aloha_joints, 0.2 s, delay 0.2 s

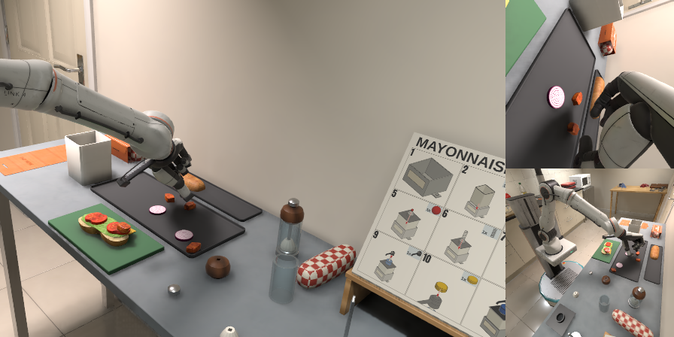R joints -16 21 99 49 31 -132, 720 264 65, 57 -7 -82, 11 99 -1, 22, tips 24 36 155, 24 97 156, 9 62 105, -14 57 94, -30 55 85. Torso joints 376. Base. Camera 176 -710 632, 57 72 -40, 80 -59 8
[-0.277, 0.358, 1.732, 0.853, 0.545, -2.307, 0.16, 0.024, 0.036, 0.155, 0.024, 0.097, 0.156, 0.009, 0.062, 0.105, -0.014, 0.057, 0.094, -0.030, 0.055, 0.085, 0.376, 0.000, 0.000, 0.000]

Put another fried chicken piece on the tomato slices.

[-0.224, 0.526, 1.513, 0.791, 0.806, -2.536, 0.16, 0.024, 0.036, 0.155, 0.024, 0.097, 0.156, 0.009, 0.061, 0.105, -0.014, 0.057, 0.094, -0.030, 0.056, 0.084, 0.376, 0.000, 0.000, 0.000]
